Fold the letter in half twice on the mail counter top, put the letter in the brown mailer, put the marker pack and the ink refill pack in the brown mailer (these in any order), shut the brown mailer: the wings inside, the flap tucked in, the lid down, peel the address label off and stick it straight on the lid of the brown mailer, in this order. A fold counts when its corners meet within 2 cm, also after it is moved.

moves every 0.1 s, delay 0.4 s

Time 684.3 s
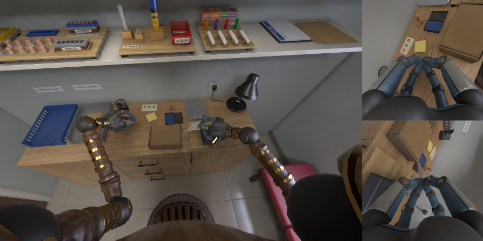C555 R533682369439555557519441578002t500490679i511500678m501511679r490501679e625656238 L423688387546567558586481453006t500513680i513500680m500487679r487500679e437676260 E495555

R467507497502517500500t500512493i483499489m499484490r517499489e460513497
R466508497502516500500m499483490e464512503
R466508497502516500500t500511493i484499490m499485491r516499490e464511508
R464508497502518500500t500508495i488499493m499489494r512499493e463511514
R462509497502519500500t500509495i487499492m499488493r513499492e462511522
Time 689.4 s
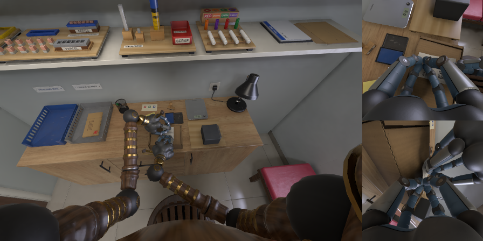C555 R481710363513544589574436520002t500490678i511500678m501512680r490501679e562677248 L481710384565573520570452448006t500513680i513500680m500487679r487500679e445675267 E495555

Rt500513492i480499487m498484491r517499489 L501504482m496498502r497498501
L502504483499500499500r496498502
Rt500513492m498485491 L502504488m495498501r494498503
L501505493499500500500t500500499r493498504
Lm494498501r492498504
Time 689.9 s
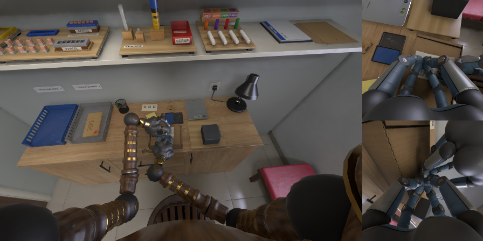C555 R481710363513544589574436520002t500490678i511500678m501512680r490501678e562677248 L481711381565573521571453448005t500513679i514501680m502489678r490501678e444676263 E495555

R501498500 Lm494499500r491498504
Lt500499500r490498505
Lm493499501r489498505
Rt500510494i485499490m498489494r513499492 L500505497r488498506
Rt500503498i495500497m499496498r504500498 L500505502r487498506
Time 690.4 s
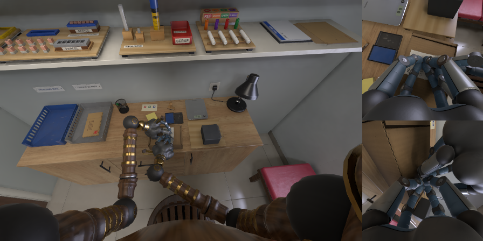C555 R481710363513544589574436521002t500490678i511500678m502512680r490501678e562677248 L481711377565573521570452448006t500514679i514501680m503488679r492500677e443676259 E495555

Rt500499500i501500500m500501500r499500500 L500505507m492498500r486497506
Rt500499500i501500500m500501500 L500505511m493497501r487496506
R500499499500500500500t500499500i501500500m500502500r498501500 L501505513r488494506
R500498500494500500500t500498499i502500499m500502499r497501499 L501505513t500498499m497494503r489493506
R500497500487500500500t500494500i505500500m499506499r493501500 L500506511m498493504r489492506
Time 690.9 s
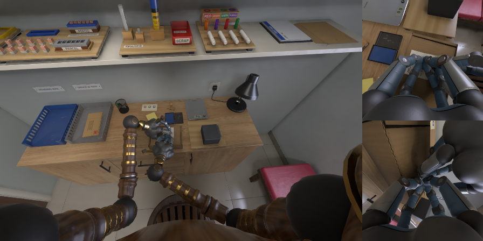C555 R481710363513544589574436521003t500490678i512500678m502512680r490501678e562677249 L481711377565573521570452448006t500514680i514501680m501489679r491501677e443676260 E495555

R501496501480501500500t500488500i509500500m499509499r490500501 L500506507m499492504r490491505
R500496501475501499500t500486501i507500501m499507500r490500502 Lm500491505
R499496500472500499500t500487502m499504500 L500506501m501490505r491489504
R498497498471499500500t500488503r490505503 Lr492488504
R499498494473500500500r489505504 Lm501489506
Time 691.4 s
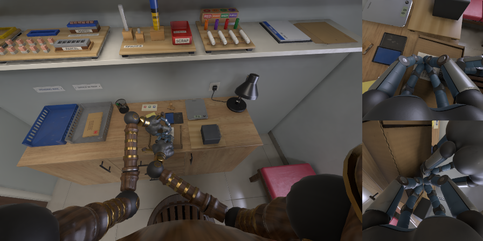C554 R481710364514552584574438526009t500488677i515500678m502516679r488500677e561678250 L481711384566573520570451448004t500515680i513501679m497492677r486505679e445675267 E495555

R499498490477500499500m499498500r494507503 Lr492487504
R501498491484500499500t500505498i494500497m500493496r504500498 Lm501488506r492486503
R501498492492500500500t500514495i486500493m500485492r513498493 Lm501487506r492485503
R501499495497500500500t500515494i483499491m500483491r515498491 Lm501486506r492484503
Rt500510495m500488493 Lt500498499m501486506r492484503
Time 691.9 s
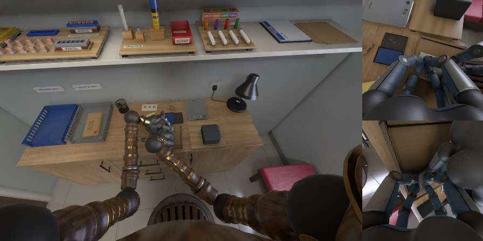C555 R481710363514585550574457552030t500473678i522500678m500522679r482500678e550676264 L481711384566573520570451448004t500515680i513501679m498492677r487505680e445675267 E495555

Rt500492504i510500505m500510505r489501505 Lm501486506r493485503
Rt500493505i512501506m500512506r487501506 Lr493485503
hold
Lm500486506
R500497495t500494500i510501501m500508501r492500501
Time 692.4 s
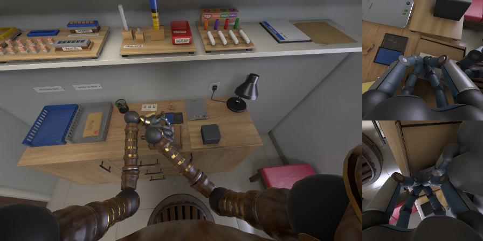C554 R481709360514592537573465558006t500485674i511499673m500510673r490499673e547675269 L481711385566573520570451448005t500514679i513501679m500489678r487502679e445675268 E495555

R500494486t500488500i516501500m500512500r488500500 Lr493484503
R507491479t500484500i523500500m500516500r484500500 L499506498m500485506r492484502
R518487477t500483500i527500499m500518500r482500500 L499507495
R529485478i518499499 L500507490500500501500
R536484479i504500500 L500506484m497486506
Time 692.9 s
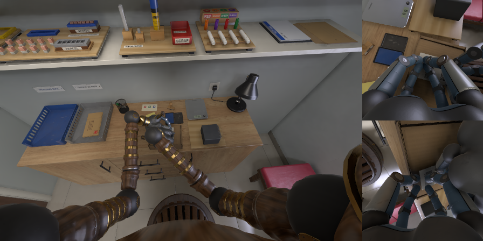C555 R481709360514592537574465558027t500477679i523500679m500523679r477500679e547675269 L481711384566573520570451448005t500514679i513501679m500489678r488501679e445675268 E495555

R539484484501499500500i495500501 L500506479t500499500
R539483492502497502500i494500501 L500507476m494491505r487491506
R539483502504494504500 L500507476m489493504r485494507
R538483512506490506500i498500500 L500507476m487495503r483497509
R537483518507489508500 L501507476m485496502r481499510
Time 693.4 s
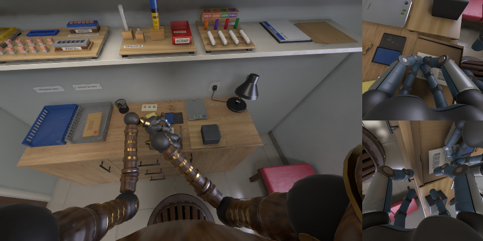C555 R490703349514592537574465558068t500456679i551500678m500543679r457500679e555677258 L481711382565573521570452447009t500513679i513501679m506485680r491494676e444676264 E495555

R536482520508489508500 L501507477m485497501r480501510
R536482520508488508500e518496480 L501507477m484498500r479502509
R537483521508488508500 L501507477m487498501r479502509
R529486516507491506500 L501502481m486498500r480502508
R514494507504496503500 L501493489m487498501r481502508
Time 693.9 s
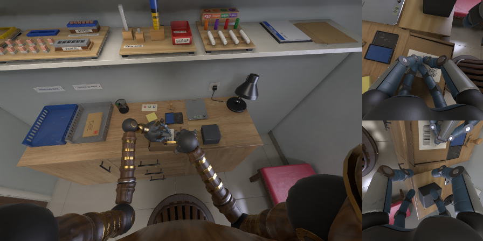C555 R513693351498589546568467566070t500455679i545500679m500545679r455500679e567677243 L481711371565573522570453447011t500513679i513500679m508482681r493488676e441677253 E495555

R502498501 L500480495m489499500r483503507
L500466498m500503499r490504504
L500468499m508505498r507504497
L500484499m509504499r514502494
L500496499m506503499r514500494
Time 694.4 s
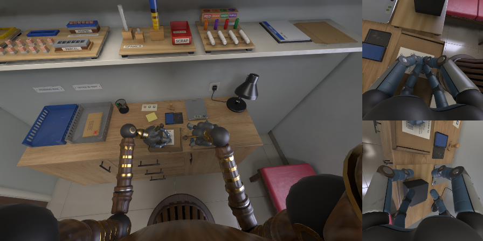C555 R527685360479582554559467573070t500455679i545500679m500545679r455500679e573676235 L481710362565573521571452448010t500513679i513500679m494483681r481496682e438677245 E495555

hold
Lr504500498
hold
hold
hold
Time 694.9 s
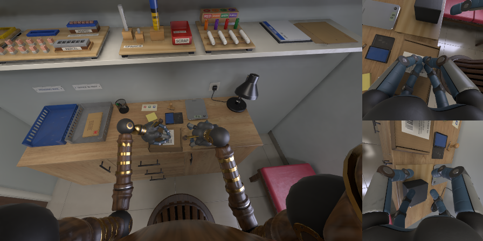C555 R527685360480582554560467573070t500455679i545500679m500545679r455500679e573675235 L481699362565573520570452448006t500513679i513500679m499487679r484500681e439677248 E495555

hold
R499500498 L501499499
hold
R500500499
hold
R500500499
L500503498
L502518489500499500500
L504533481500498500500
L503531484
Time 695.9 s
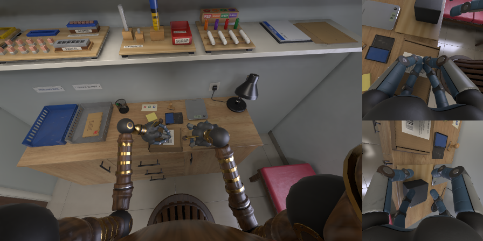C555 R527685360480582554560467573070t500455679i545500679m500545679r455500679e573675234 L481698362565573520570452448006t500513679i513500679m500487679r486500679e439677248 E495555

L501521493
L500512500
L500506504
L500503509
L500502514m500497501
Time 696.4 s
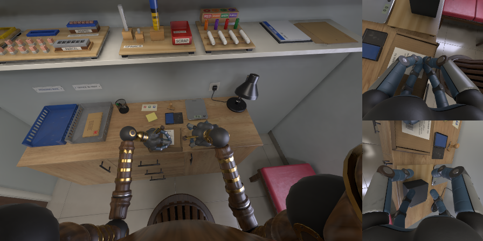C555 R527685360480582554560467573070t500455679i545500679m500545679r455500679e573675235 L483709357565573521571452449006t500513679i513500679m500487679r486500679e437677240 E495555

L499502517m500496501r500496500
L499500517m500495502r500496501
L499487512r500495501
L500474507m500495503r500495501
L500476502m500500501r501499499
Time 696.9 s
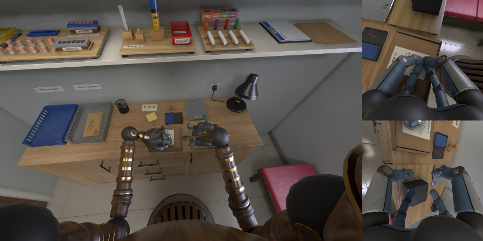C554 R527686360480582554560467573070t500455679i545500679m500545679r455500679e573675235 L482712360565573521571451449003t500514680i513501679m500491678r488503678e438677243 E495555

L500487500m500502499r501501499
hold
hold
hold
L487483498500499500500t500505500i505500500m500496500r495501500
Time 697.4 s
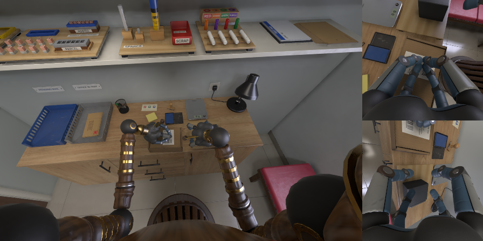C555 R527686360480582554560467573070t500455679i545500679m500545679r455500679e573675234 L482705366565573521571452449008t500513679i513500679m500485680r487498680e440677249 E495555

L473468495501498501500t500510500i510500500m500490500r489501500
L461472491501495503500t500515500i515500500m500485500r484500500
L455484486500491504500t500517499i518500500m500482500r482500500
L451490484500489505500t500517499i519500500m500481500r481500500
L451491484500490506500t500517500i518500500m500482500r482500500
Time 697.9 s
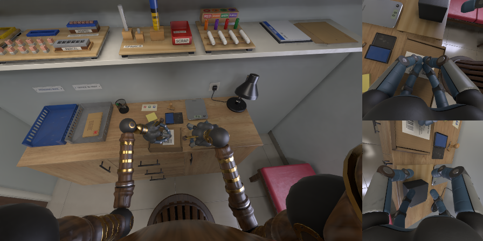C555 R527686360480582554560467573070t500455679i545500679m500545679r455500679e573675234 L480701366565573521572452450008t500514679i514500679m500486679r487500679e440677250 E495555

L450492485500490506500t500511500
L451492485500489505500e493500485
L451492484501489506500
L454492485501490506500
L469495490500493504500
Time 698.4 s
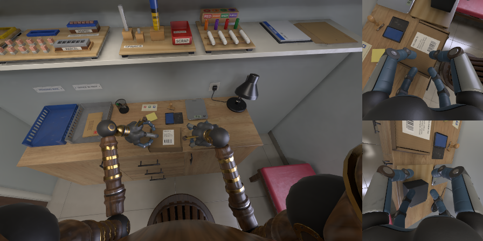C555 R527685360480582554560467573070t500455679i545500679m500545679r455500679e573675234 L458692360556577531581458460052t500536678i535500679m500465679r465500678e438677244 E495555

L487497496
L498499499
hold
hold
hold
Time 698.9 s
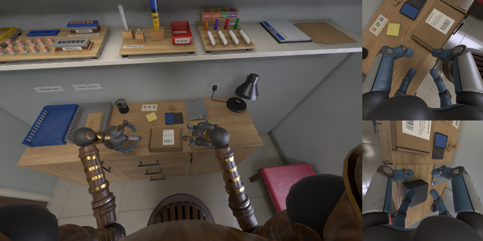C555 R527685360480582554560467573070t500455679i545500679m500545679r455500679e573675235 L431688353541581541591467477069t500545679i544500679m500456679r455500679e435677237 E495555

hold
hold
hold
hold
hold
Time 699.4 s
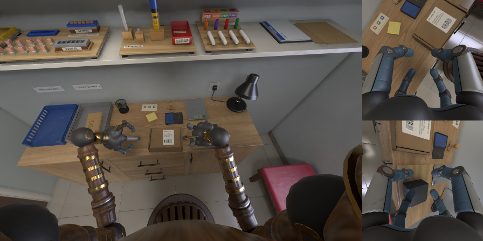C555 R527686360480582554560467573070t500455679i545500679m500545679r455500679e573675234 L430688353540582541591467477070t500545679i544500679m500456679r455500679e435677237 E495555

hold
hold
hold
hold
hold
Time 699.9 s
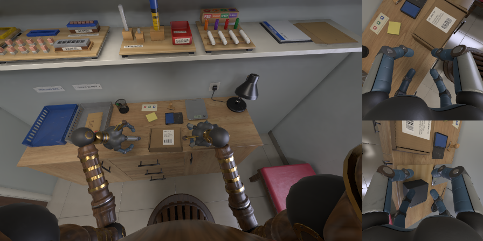C555 R527685360480582554560467573070t500455679i545500679m500545679r455500679e573675235 L430688353540582541591467477070t500545679i544500679m500456679r455500679e435677237 E495555

done
